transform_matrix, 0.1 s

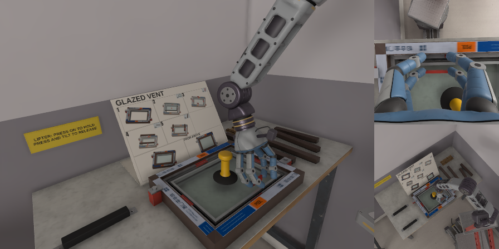R 537 337 59, -38 -18 -91, -41 91 0, 39, tips 19 -28 146, 18 27 146, -18 31 147, -18 -32 147. Base. Camera 107 625 429, 91 -18 -37, -22 -97 -6
matrix: -0.825 -0.414 -0.384 0.537 -0.373 0.910 -0.179 0.337 0.423 -0.005 -0.906 0.059; gripper: 0.039; thumb: 0.019 -0.028 0.146; index: 0.018 0.027 0.146; middle: -0.018 0.031 0.147; ring: -0.018 -0.032 0.147
base: 0.000 0.000 0.000

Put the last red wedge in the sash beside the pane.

matrix: -0.826 -0.414 -0.383 0.537 -0.373 0.910 -0.179 0.337 0.423 -0.005 -0.906 0.059; gripper: 0.044; thumb: 0.019 -0.030 0.146; index: 0.018 0.030 0.147; middle: -0.018 0.030 0.147; ring: -0.018 -0.030 0.146
